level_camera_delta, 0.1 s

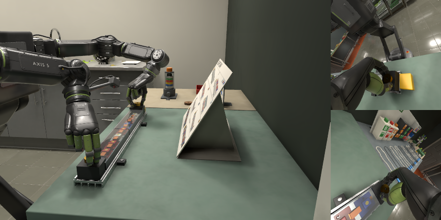R -187 298 614, 0 100 0, 38 -1 -93, 21, tips 14 28 124, 24 62 125, 6 67 126, -10 43 56, -22 42 51. L -127 299 1156, -1 100 0, 93 1 37, 22, tips 16 -27 124, 24 -65 125, 6 -63 125, -11 -43 56, -22 -42 51. Base. Camera 368, 0 28 96, 100 0 0

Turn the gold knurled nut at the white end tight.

R500499497499469500505t500496500i500503500m500504500r500500500l500500500 L500501500502468500506t500503500i500496500m500496500r500500500l501501501 B500500500
